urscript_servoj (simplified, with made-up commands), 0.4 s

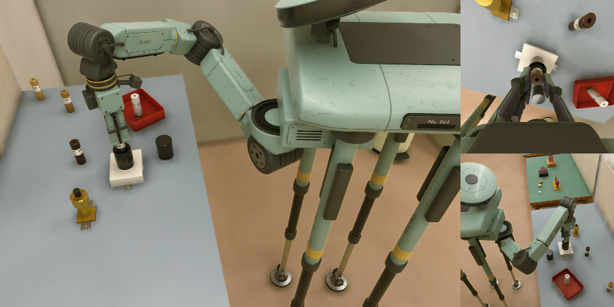R joints 57 111 -60 105 -59 111 -153, 622 10 139, 0 0 -100, 54 -84 0, 22. Torso joints 554. Base. Camera 318 709 767, 2 -71 -70, -100 -3 0
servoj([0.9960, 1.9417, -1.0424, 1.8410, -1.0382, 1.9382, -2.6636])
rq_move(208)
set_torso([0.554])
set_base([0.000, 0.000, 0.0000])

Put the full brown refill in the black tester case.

servoj([1.0122, 1.9196, -1.0729, 1.8871, -1.0573, 1.8995, -2.6597])
rq_move(216)
set_base([0.000, 0.000, -0.0001])
